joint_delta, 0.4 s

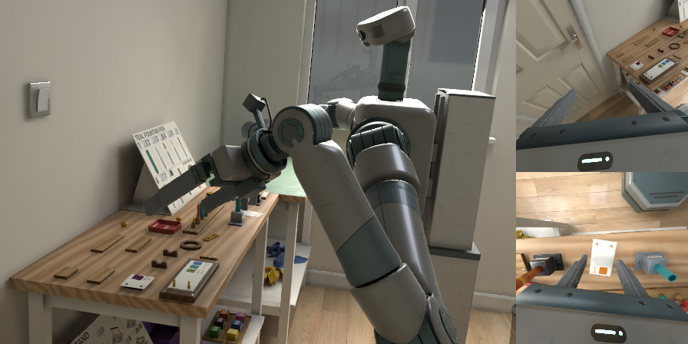R joints 87 78 -101 115 -96 78 -131, 473 -476 814, 0 0 -100, 20 98 0, 70. L joints -22 58 74 132 -83 91 -11, 391 521 1088, 76 -26 -59, -43 -89 -15, 128. Torso joints 642. Base. Camera 113 1365 1349, 18 -96 -22, -98 -19 7

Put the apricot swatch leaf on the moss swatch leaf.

R506492458493485466505500 L500501501500501500501500 B500500500
